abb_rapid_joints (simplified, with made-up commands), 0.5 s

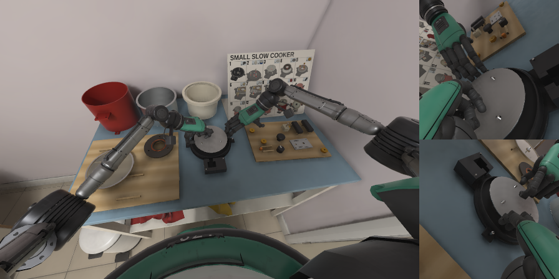R joints 61 53 -67 79 104 -74 -82, 489 -243 35, 5 -7 -100, -14 99 -8, 96, tips 15 -36 106, 21 130 107, 4 130 108, -13 131 105, -31 125 84. L joints 38 19 -43 91 64 -68 -41, 470 -33 39, 5 -12 -99, -16 98 -13, 26, tips 19 -18 106, 16 -75 107, 6 -44 74, -10 -40 66, -21 -39 59. Torso joints 313. Base. Head -9 48. Camera 103 -12 512, 61 -10 -79, -16 -99 1
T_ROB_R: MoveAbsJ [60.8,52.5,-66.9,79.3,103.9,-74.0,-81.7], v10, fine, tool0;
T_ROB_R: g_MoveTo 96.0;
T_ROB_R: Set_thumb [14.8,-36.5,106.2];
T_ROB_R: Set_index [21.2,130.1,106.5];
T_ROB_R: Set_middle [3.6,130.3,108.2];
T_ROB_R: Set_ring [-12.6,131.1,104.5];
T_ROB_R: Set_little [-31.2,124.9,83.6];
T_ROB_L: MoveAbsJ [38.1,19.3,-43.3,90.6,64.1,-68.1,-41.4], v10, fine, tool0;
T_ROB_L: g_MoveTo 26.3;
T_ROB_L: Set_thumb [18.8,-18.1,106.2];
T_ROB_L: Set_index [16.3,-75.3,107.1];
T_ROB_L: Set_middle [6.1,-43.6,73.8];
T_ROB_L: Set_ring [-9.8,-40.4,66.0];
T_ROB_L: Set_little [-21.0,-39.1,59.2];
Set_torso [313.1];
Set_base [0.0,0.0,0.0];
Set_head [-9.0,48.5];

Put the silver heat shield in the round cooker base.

T_ROB_R: MoveAbsJ [59.9,51.4,-67.2,78.8,103.7,-73.2,-82.3], v30, fine, tool0;
T_ROB_R: Set_thumb [14.8,-36.3,106.0];
T_ROB_R: Set_index [21.2,130.4,106.3];
T_ROB_R: Set_middle [3.1,148.4,95.2];
T_ROB_R: Set_ring [-12.4,131.2,104.5];
T_ROB_R: Set_little [-30.5,124.2,84.4];
T_ROB_L: MoveAbsJ [37.6,18.6,-43.8,89.3,63.9,-66.6,-42.5], v30, fine, tool0;
T_ROB_L: g_MoveTo 11.7;
T_ROB_L: Set_thumb [16.8,-22.1,103.2];
T_ROB_L: Set_index [15.9,-75.2,107.0];
T_ROB_L: Set_middle [6.1,-43.5,73.7];
T_ROB_L: Set_ring [-9.9,-40.6,66.1];
T_ROB_L: Set_little [-20.7,-39.1,59.1];
Set_base [0.1,0.0,0.0];
